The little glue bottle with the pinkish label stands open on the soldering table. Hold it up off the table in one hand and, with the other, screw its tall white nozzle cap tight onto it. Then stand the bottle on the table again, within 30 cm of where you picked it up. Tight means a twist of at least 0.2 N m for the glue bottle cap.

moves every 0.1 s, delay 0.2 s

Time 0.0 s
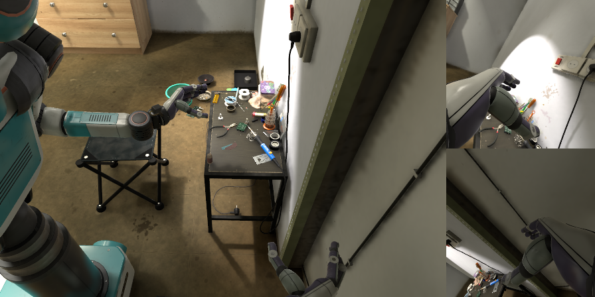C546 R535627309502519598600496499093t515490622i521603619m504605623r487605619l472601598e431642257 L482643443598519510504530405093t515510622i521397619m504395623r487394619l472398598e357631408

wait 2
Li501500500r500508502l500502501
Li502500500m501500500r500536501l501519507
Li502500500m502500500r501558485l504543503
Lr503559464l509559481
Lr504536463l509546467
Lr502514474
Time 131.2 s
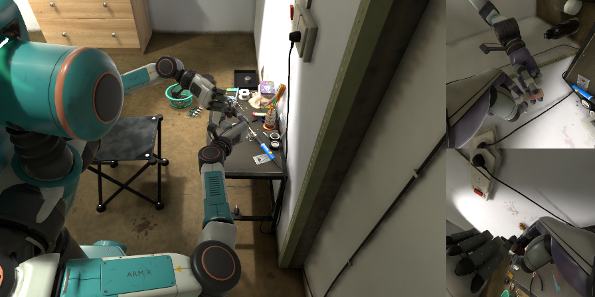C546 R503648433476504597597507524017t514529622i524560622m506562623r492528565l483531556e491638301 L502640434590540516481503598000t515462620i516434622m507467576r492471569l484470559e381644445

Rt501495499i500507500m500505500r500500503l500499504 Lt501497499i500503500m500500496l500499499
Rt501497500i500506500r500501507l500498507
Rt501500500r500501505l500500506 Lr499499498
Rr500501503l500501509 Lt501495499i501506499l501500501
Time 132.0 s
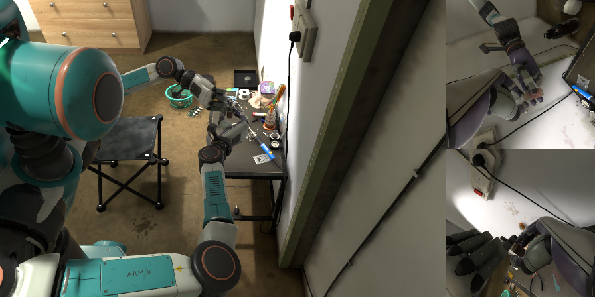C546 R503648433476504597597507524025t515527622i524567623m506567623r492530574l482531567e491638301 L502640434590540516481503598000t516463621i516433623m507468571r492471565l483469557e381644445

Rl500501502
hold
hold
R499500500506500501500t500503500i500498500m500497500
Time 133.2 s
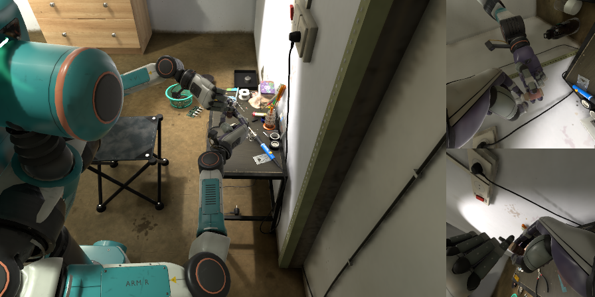C546 R503648432476494597597507524018t515529622i524561623m506563623r491532578l481532570e485648300 L502640434590540516481503598000t515462621i516433623m507468571r492471565l483469557e381644445

Rt501509497i499497499m500495498r500499498l501500499
Rt501516495i499494499m500492497r500499496l502499496
Rt502518493i498491497m499491496
Rt502517494r500499496l502499496
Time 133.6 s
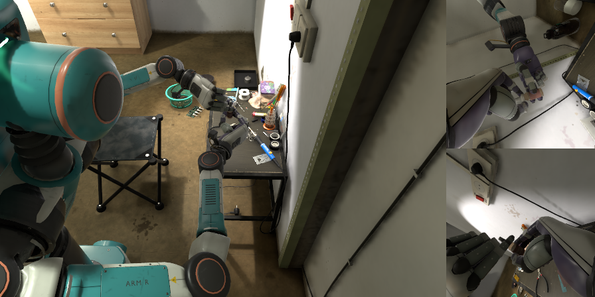C546 R503648432476494597597507524015t515532621i524561622m507562623r491531576l482532569e485648300 L502640434590540516481503598000t515462621i516433623m507468571r492471565l483469557e381644445

Rr500499496l502500496
Rr500499496l501500496 Lt501496499i501505500r500500499l500500501
Rm500492497r500499496l501499496 Lt500499500i500502500
Rr500499496l500499496 Lt500501500i500500499r499500500l501500500
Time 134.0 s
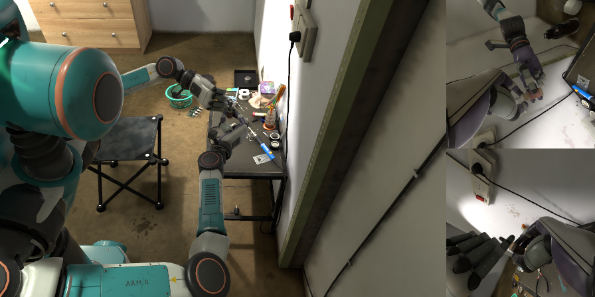C546 R503648433476494597597507524014t515532621i523560622m506561622r491530572l483531563e485648300 L503640434590540516481503598000t515462621i516432623m507468571r492471565l483469557e381644445

Ri499491498r500499496 Li500499500r499500500l501500500
Rr500499496l500500498 Lr500500499
Rr500500496l501501498 Lt500501500i500499500r500500499
Lt500503500i500497500
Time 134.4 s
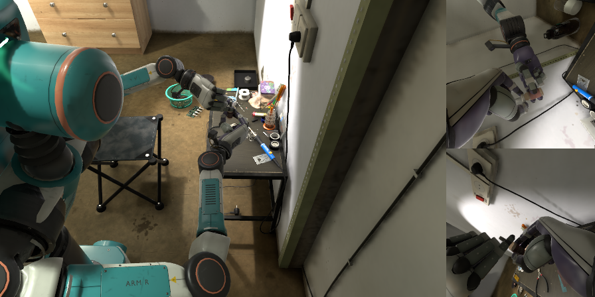C546 R503648433476494597597507524014t515532621i523560622m506561622r492529568l483530559e485648300 L502640434590540516481503598000t515463621i516431623m507468571r491471565l483469557e381644445

Rr500500497 Lt500502500i500498500
Lt500504500i500498500m500499503r500500503l500500504
Rt501516494r500500497 Lt500508500r500499507l500500508
Li499499500m500498510r500499505l500500506
